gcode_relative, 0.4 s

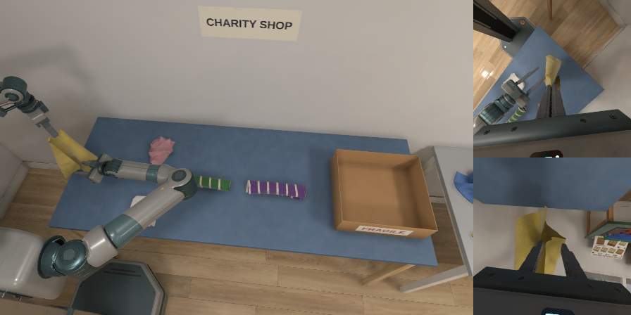R 516 24 1046, 15 89 -43, -99 17 0, 47. L 563 63 1257, 0 0 -100, 64 77 0, 2. Base. Camera -92 -808 2245, 53 7 -85, 11 -99 -2

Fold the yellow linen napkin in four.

T1 G91 G1 X2.6 Y15.6 Z-5.6
T2 G91 G1 X0.0 Y0.0 Z0.0 A0.0 B0.0 C0.0 S3.0
